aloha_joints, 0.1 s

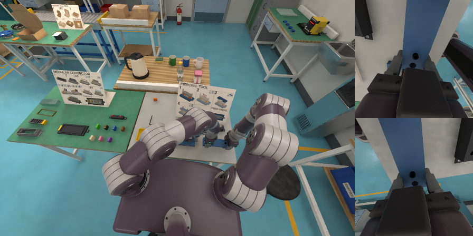R joints 22 42 45 87 0 5 -111, 366 -312 73, 0 0 -100, 100 -1 0, 56. L joints -49 63 26 61 0 31 -41, 368 -168 73, 0 1 -100, -100 1 0, 56. Torso joints 851. Base. Camera 15 2 913, 54 6 -84, 10 -99 0
[-0.860, 1.101, 0.451, 1.058, -0.003, 0.534, -0.719, 0.60, 0.379, 0.737, 0.785, 1.526, 0.002, 0.093, -1.941, 0.60, 0.851, 0.000, 0.000, 0.000]

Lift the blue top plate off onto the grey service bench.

[-0.858, 1.195, 0.441, 0.993, -0.005, 0.510, -0.706, 0.49, 0.381, 0.834, 0.796, 1.457, -0.016, 0.051, -1.936, 0.49, 0.852, 0.000, 0.000, 0.000]
